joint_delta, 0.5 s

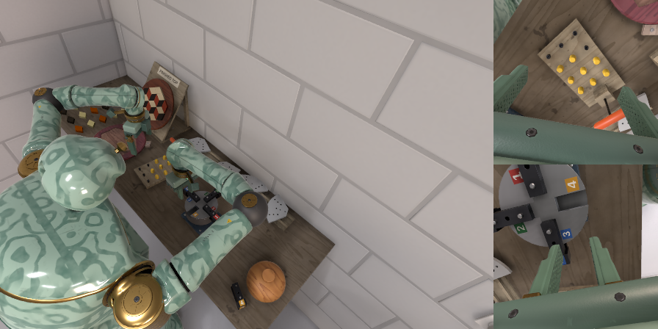R joints 110 7 -94 103 130 -102 37, 402 38 155, 0 0 -100, -100 0 0, 34. L joints 106 71 -83 123 141 -124 36, 412 321 192, -1 1 -100, 86 51 0, 110. Torso joints 259. Base. Camera 74 -462 992, 53 40 -75, 69 -72 10

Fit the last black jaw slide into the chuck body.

R501502500506498501503500 L502501500505500500504500 B469491501
